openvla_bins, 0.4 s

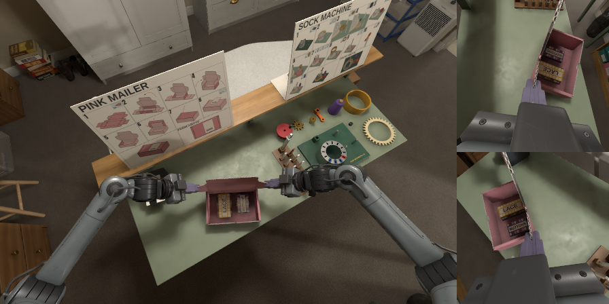R 154 124 797, -66 19 72, 14 -92 37, 2. L -124 139 792, 65 13 75, 25 90 -36, 2. Base. Head 0 68. Camera 943, 0 -37 -93

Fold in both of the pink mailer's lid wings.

123 141 123 129 159 203 0 135 139 123 129 96 51 0 128 128 128 128 128
